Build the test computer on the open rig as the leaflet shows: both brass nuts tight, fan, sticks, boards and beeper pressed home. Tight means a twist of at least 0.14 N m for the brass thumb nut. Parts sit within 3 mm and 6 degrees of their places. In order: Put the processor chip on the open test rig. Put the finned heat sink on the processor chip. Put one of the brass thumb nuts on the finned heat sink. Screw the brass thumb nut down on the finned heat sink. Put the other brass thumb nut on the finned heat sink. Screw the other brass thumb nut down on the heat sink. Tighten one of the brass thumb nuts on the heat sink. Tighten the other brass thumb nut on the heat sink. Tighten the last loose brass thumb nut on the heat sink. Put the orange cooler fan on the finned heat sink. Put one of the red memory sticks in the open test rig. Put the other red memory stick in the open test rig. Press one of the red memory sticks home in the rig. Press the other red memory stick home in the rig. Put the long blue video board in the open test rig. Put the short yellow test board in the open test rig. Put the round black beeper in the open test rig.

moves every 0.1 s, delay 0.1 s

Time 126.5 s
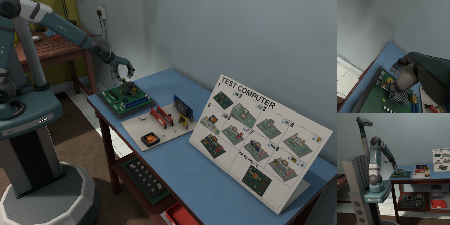C536 R441664550507600504585491551037t513520624i521571625m504571625e354561494

R506502506t503501500
R508501503t500502500
R509501499500501500500t499502500
R508500496500502500500t497503500
R507500492500502500500
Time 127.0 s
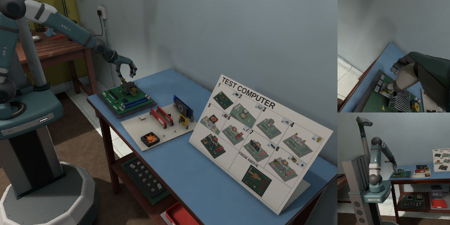C536 R444664553507600504585492552037t521519625i521571625m504571625e357563496

R506500490500502499500t492505499
R504497487500502499500
R500496485500502500500t484504499
R494498486t480503500
R489503491t477501500
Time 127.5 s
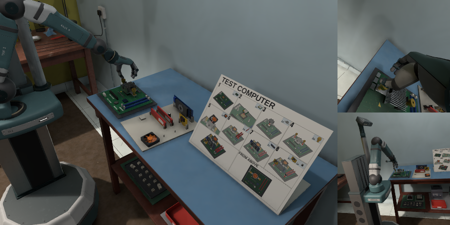C536 R446663549507600505587491548033t532523624i521571625m504571625e356562494

R489506501499497500500t477503499
R491507511499496500500t484501498
R494503513500497499500t492500499
R496502512500497499500t499500500
R500503511500498500500t505500501
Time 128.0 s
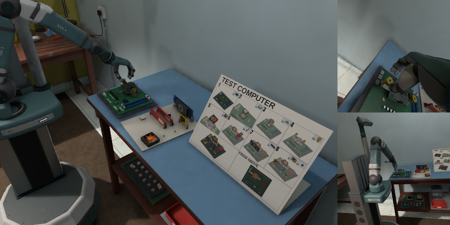C536 R441664549507600504586491550032t501524622i521571625m504571625e354561494

R503503510t509502501
R506503508t512505501
R509503506t515508501
R510504502t513512500
R511502498501502499500t508513499
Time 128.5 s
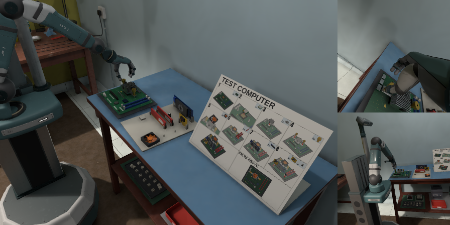C536 R443664553507600504585492552040t514516625i521571625m504571625e357563496

R509500493t503511499
R506499489500502500500t499507499
R502497486500502500500t495504500
R499495485500502500500t491500500
R493497487t486495501
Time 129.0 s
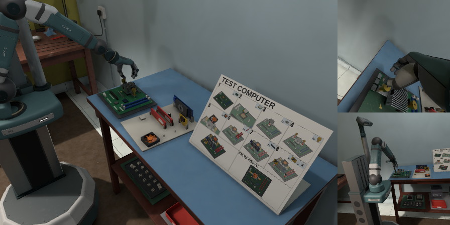C536 R446664550507600504587491549025t528532623i521571625m504571625e357563495

R486502491t486489502
R487506502500498500500t489488502
R490507509499497500500t492486502
R494506507t495483503
R496506503500499501500t500480503
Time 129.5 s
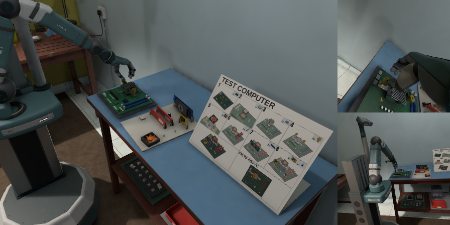C536 R442663548508600505586490550022t510534621i521571625m504571625e354561493

R496506501500500501500t503478504
Rt506477504
R496506499t508475504
R495503495500501501500t511473504
R494501491t513472503
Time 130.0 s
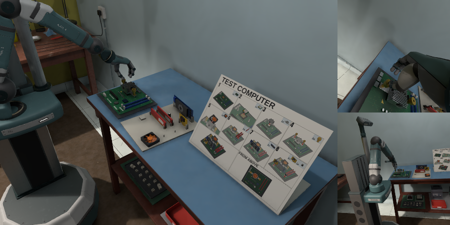C536 R442663550508600505586490551025t507532622i521571625m504571625e354561493

R497504492500502501500t511475502
R503504497t501505499
R506505501t497515499
R506503504t496516499
R504502506500499500500
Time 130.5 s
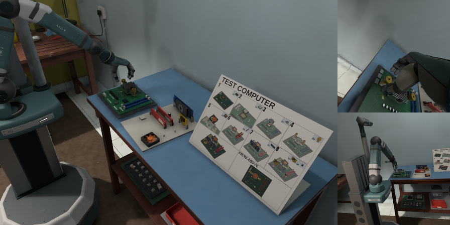C536 R442664548507600504587491549043t517513625i521571625m504571625e354561493

R501502508t499505500
R502501509500498500500
R505502509t501508499
R508502507t501510499
R510502504t500513498
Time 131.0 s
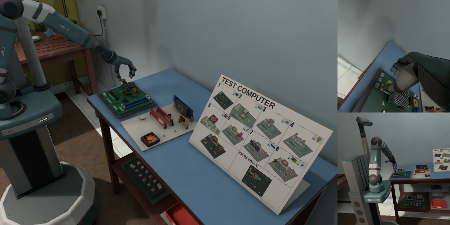C536 R443664551507600504586492551042t516515625i521571625m504571625e356562495

R511501500501501499500t497514498
R510502496t494513498
R508500493500502499500t491512498
R507499490t488513498
R505497487500502499500t483513498
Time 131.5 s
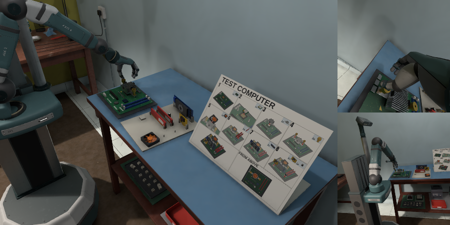C536 R447664551507600504587492549037t528519624i521571625m504571625e358563496

R501495485t478512498
R493497488t477506498
R488502494t479501498
R489503502499498500500t479498498
R492503510499497500500t486498498
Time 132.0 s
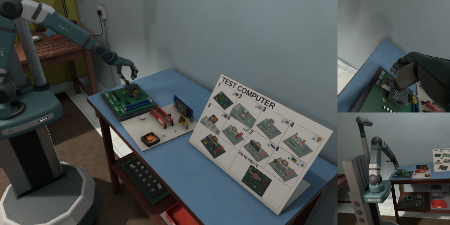C536 R445663546508600505588491546025t515531623i521571625m504571625e356561493

R495504513499497500500t494495500
R497503512500497500500t499494501
R500502510t502494502
R503502509t508495502
R505501506t511497502
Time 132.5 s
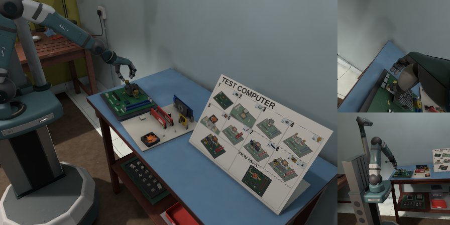C536 R443664551507600504586491551031t503526622i521571625m504571625e356562495

R507501503t510498501
R508501499500501500500
R509501496
R507500493500502500500
R505499490500502500500
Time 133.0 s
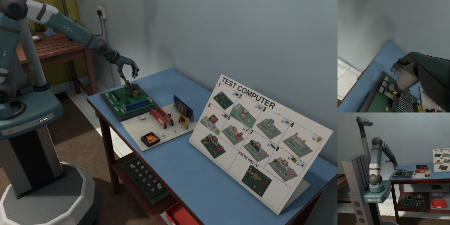C536 R447664552507600504586492550034t514522624i521571625m504571625e359563496

R501497487500502500500
R498496485500502499500
R493499488
R488504493500500500500t495500501
R488506503500498500500t497500501
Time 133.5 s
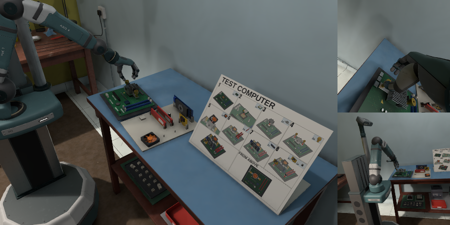C536 R447663546508600504588491547034t517522624i521571625m504571625e356562493

R491503510500497500500t499500500
R496502512t501500500
R498502511500498500500
R501502510
R503502508500499500500
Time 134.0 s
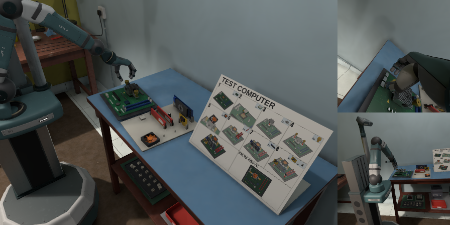C536 R443664550508600505586491550034t515522625i521571625m504571625e356562495

R506502506
R507501503
R508500500500501500500
R508501496500502500500
R507501493500502500500
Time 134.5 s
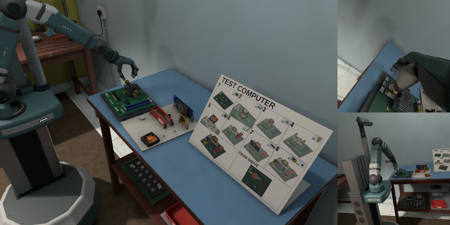C536 R447664552507600504586491550034t515522625i521571625m504571625e359563496

R505499490500502500500
R501496487500502500500
R498495486500502500500
R492499488t495500499
R488505493t493499499
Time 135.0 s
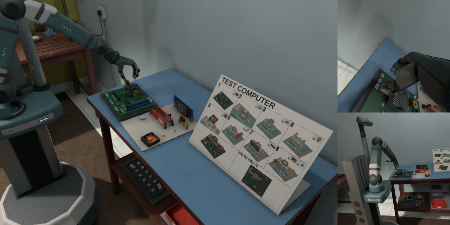C536 R448663547508600504588491547034t520523625i521571625m504571625e357562494

R489506503500498500500t495499499
R491503510500497500500t499500500
R495501508
R499501503500499500500t502500501
R500501501
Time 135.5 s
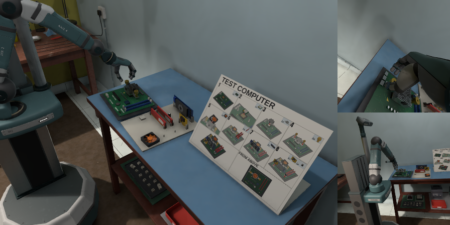C536 R443664548507600504587491549034t514522624i521571625m504571625e355561494

hold
hold
hold
R509501497500501500500
R517502496500503500500
R516502499
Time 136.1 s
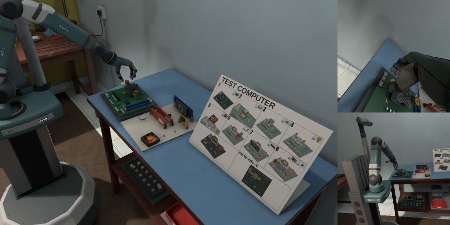C536 R446664548508600504587491548034t515522625i521571625m504571625e356562494

R510502503500500500500
R508502504t497506499
R510502503t496509499
R511502500500501499500t494511498
R510502496t491512498
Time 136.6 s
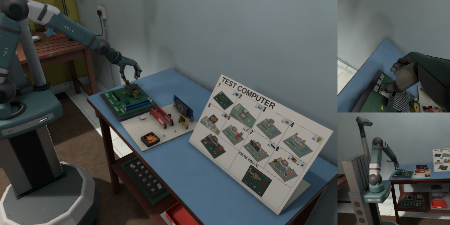C536 R451664549507600504588492547041t524515625i521571625m504571625e360564496

R508501492500502499500t488513498
R506499489t486510498
R502497486500502500500t480506498
R495496487t487499499
R490499492t499495501
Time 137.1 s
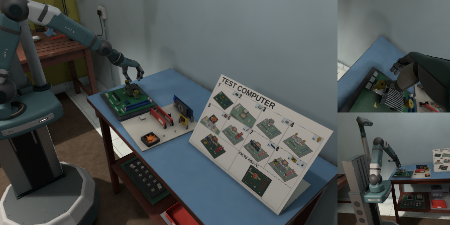C536 R453663543507600504590492543027t511530622i521571625m504571625e361564494

R487504496t505493502
R488506504500498500500t507493502
R491506511500497500500t506492502
R496503514500497500500t503496501
R499503512500498500500t505499501
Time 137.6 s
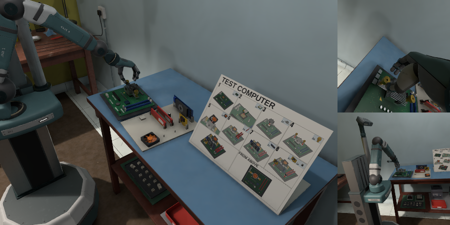C536 R448664544508600504589491546036t511520624i521571625m504571625e357562493

R503503510500498500500t506503500
R505502509t505506500
R507502507t504509500
R510501504t501511499
R511500499501501499500t499512499
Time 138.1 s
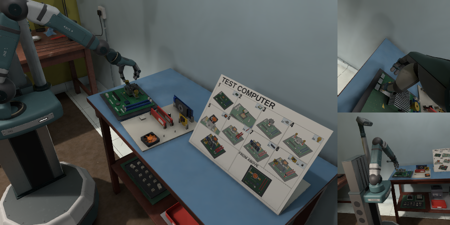C536 R449665549507600504587492548041t520516625i521571625m504571625e359564495

R510501495501502499500t495511498
R508500492500502500500t491509499
R506499489500502500500
R501496487500502500500t488499500
R496495487t492496500
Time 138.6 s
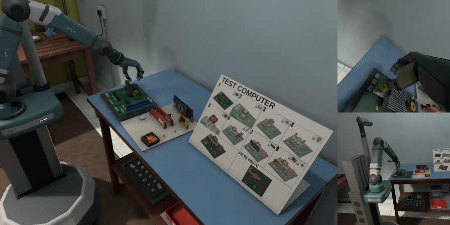C536 R453664545507600504589491544025t517531623i521571625m504571625e361564495

R491499490t496494500
R488505495t502494501
R489506504500498500500t503494501
R492503511500497500500t503497501
R496502513500497500500
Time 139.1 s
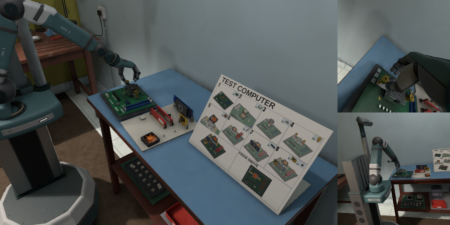C536 R448664544508600504589491546035t511521624i521571625m504571625e358562493

R499502512t505501500
R502503510500499500500t506504500
R505502509t506507499
R508502507t505510499
R510502504t502512499
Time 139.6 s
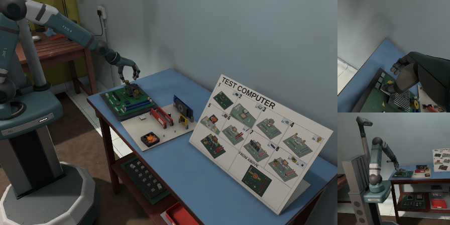C536 R448665548507600504588492548042t517514625i521571625m504571625e359563495

R511501500t499513498
R511500496500502500500t495512498
R509500492500502500500t492509498
R505499489500502499500t489505499
R500496487500502499500t490500500
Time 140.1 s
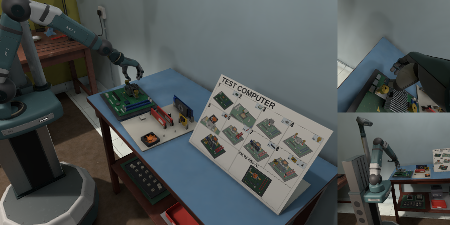C536 R453665547507600504589492545026t520530622i521571625m504571625e361564495

R497495487500502500500t493496501
R492499490t498494502
R487505495t502493501
R488507504500498500500t503493501
R493504511500497500500
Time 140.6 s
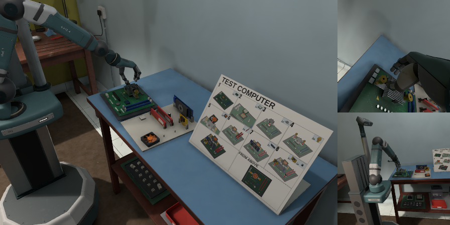C536 R449664542508600504590491544031t513525624i521571625m504571625e358562493

R496502509
R498502505t505500501
R500502502t506502501
Rt507503500
Rt506505500
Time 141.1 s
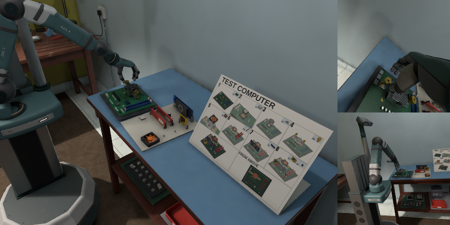C536 R448664545507600504588492546038t513518625i521571625m504571625e358562493

Rt506506500
Rt505507500
R502501500
Rt503508499
Rt502508499
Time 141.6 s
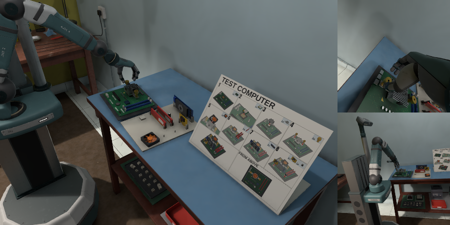C536 R448664545507600504588492546038t517519625i521571625m504571625e358562493

R500499500498497498500t501509498
R499495501494492496500t500510498
R497493501490486494500
R495496500486481492500t499508499
R493501500484477491500t498499500
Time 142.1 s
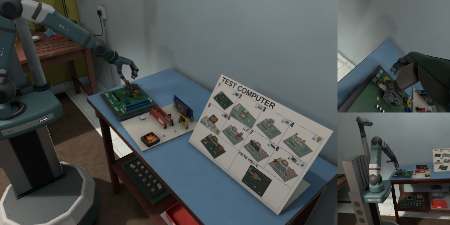C536 R447662545514599495580492560029t518527623i521571625m504571625e356562493

R492502500483476490500t498495501
R493504500486480492500t498499500i500499500
R496507500491488495500t500509498i500494499m500497499
R498511500496494497500t500502500i500499500m500499500
R499511500t501510498i500493499m501496500
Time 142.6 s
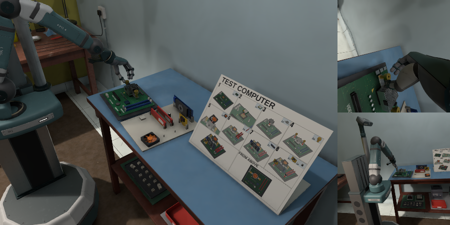C536 R445664544531593480555500583024t516530623i521568625m504570624e354561493

R499508500t499495501i500498501m500497501
R500505500500500500500i500498501m500496501
Ri500498500m500496500
Ri500495500m500495500
Rm500495500
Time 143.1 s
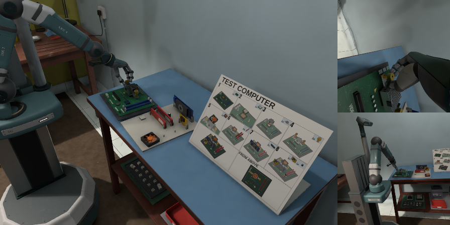C536 R445667544533592479554500584023t515526624i521564625m504565625e356562494

Ri500501500m500495500
Rm500495500
Rm500495500
Rt501504499i500496499m500499499
Rt502513497i500490497m500496497
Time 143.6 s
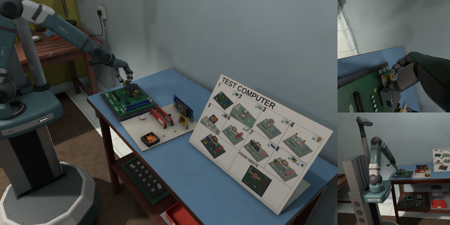C536 R445667544532592479554500584021t515526624i521564625m504559626e356562494

Rt502522494i500485495m501493496
Rt502522493i499484495m501492496
Ri499484495m501492497
Rm500491497
R500500500502504504500t503518494i499485495m500492497
R501500499506513509500t503521492i499484494m500492496
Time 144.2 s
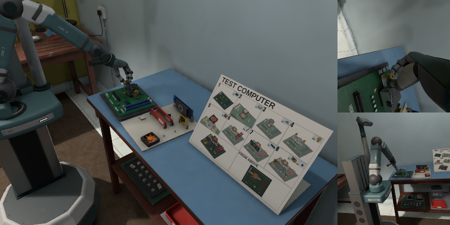C536 R445667544532592479554500584013t515531623i521561625m504558625e356562494

R502500498510519512500
R503500498511521512500
R502500498511521511500
R502500497512521510500
R502500497512521508500
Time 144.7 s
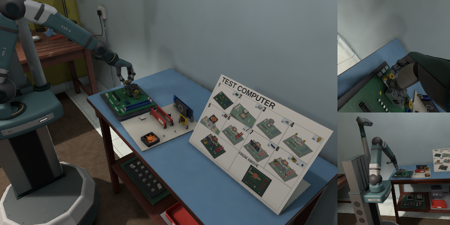C536 R445667544509599489577500564012t515531623i522560625m504558624e358563494

R501500497513521507500
R501500497514521506500t504519493i498486494m500495498
R501500497514521506500t504521492i498484493m500494498
R500500498511516504500t502511497i499492497m500497499
R500500499506508502500t499500500i501500500m500501500
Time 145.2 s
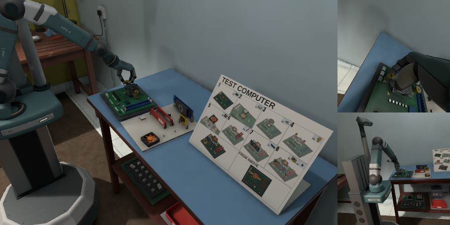C536 R445667543496599512596500530012t515532623i521561625m504556624e358562493

Rt500498500i501502500m501503500
Rt500496500i501504500m500505500
R500501500t500496500
Ri500503500m500503500
Rt500499500i500502500m500505501
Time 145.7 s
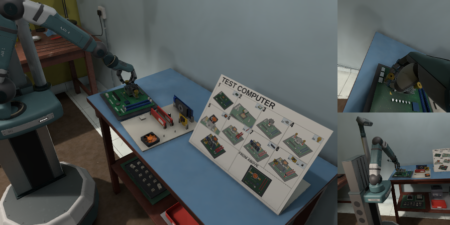C536 R445666543496598517597500523020t514528623i522565625m504561624e357562493

Ri499502500
R499501501495492498500t501500501m500504501
R499501503486479495500
R498501504480469491500
R497501504479466488500
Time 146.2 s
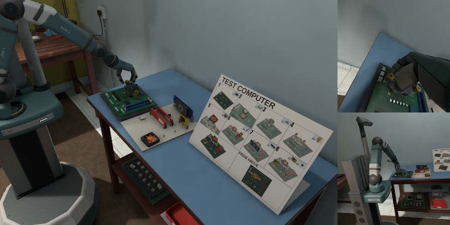C536 R445666543497600508593500536025t515526624i521567625m504566625e358562493

R496501503480465485500
R495502503481465481500
R496502502486473483500t500506500i500495500m500496500
R497502501493487491500
Ri500495500m500495500
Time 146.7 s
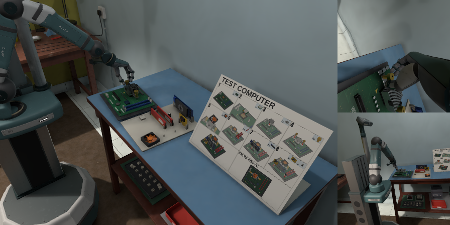C536 R445666544530593480557499582024t515528624i521566625m504566625e356562494

Rt501500500i500499500m500495500
R500501500m500495500
Rm500495500
Rt501511497i500493498m501498499
Rt501519494i499488496m501497497
R501501500502505504500t501520494i499488496m501496497
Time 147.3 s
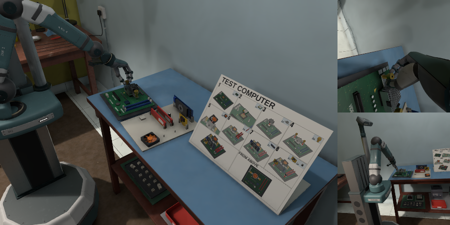C536 R445666544532592479554500584016t515530624i521563625m504559626e356562494

R502500500506513509500m500495497
R503500499510518512500
R503500499511521512500t503520493i499487496m500494498
R503500498512521511500t504523492i499486495
R503500498512521509500t505525490i499484494m501493498
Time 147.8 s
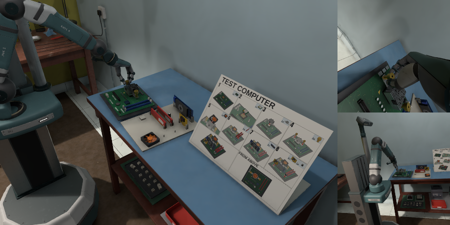C536 R445667544514598486572500569013t514532624i521561625m504559624e357562494

R502500497512521508500t504522492i500486495m500495498
R502500497513521507500t504519494i500488496m500496499
R502500498513521506500t503521492i500486495m500496498
R501500497514521505500t503519494i499488496m501497499
R501501498511516503500t502510497i499494498m500498499
